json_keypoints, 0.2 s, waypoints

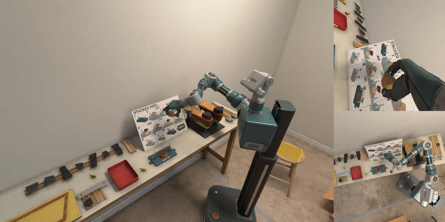R 556 -67 238, 28 -30 -91, 96 16 24, 43, tips 15 17 124, 24 74 125, 6 74 125, -10 42 56, -22 42 51. Base. Camera 340 989 937, 20 -82 -53, -97 -24 1
{"arm": {"points": [523.1, -31.9, 347.2, 526.2, -72.3, 230.0, 586.3, -62.6, 245.0], "thumb": [14.9, 16.8, 124.2], "index": [24.1, 74.5, 125.3], "middle": [6.1, 74.5, 125.3], "ring": [-9.7, 42.2, 56.0], "little": [-22.0, 41.7, 50.7]}, "base": [0.0, 0.0, 0.000]}

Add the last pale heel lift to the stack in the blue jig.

{"arm": {"points": [545.4, 21.9, 322.7, 539.7, -5.6, 203.6, 586.7, -10.1, 212.0], "thumb": [15.9, 28.0, 122.6], "index": [23.5, 68.1, 124.3], "middle": [6.5, 67.8, 123.4], "ring": [-9.8, 42.0, 56.3], "little": [-21.7, 41.8, 50.7]}}
